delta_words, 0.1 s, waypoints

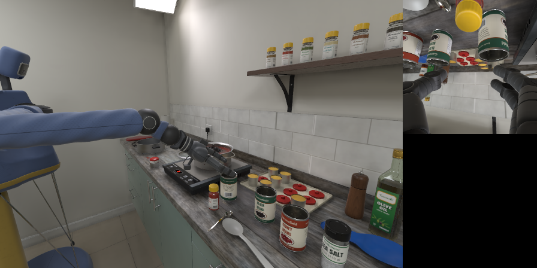R 91 293 688, 80 57 17, -21 0 98, 88, tips 0 -56 176, 15 54 178, -15 54 178. Base. Camera 468, -1 22 98, 100 3 0

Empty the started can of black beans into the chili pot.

R left 37 up 3 away 43 ccw 5 open 1t500500500i500501500m500500500 B500500500
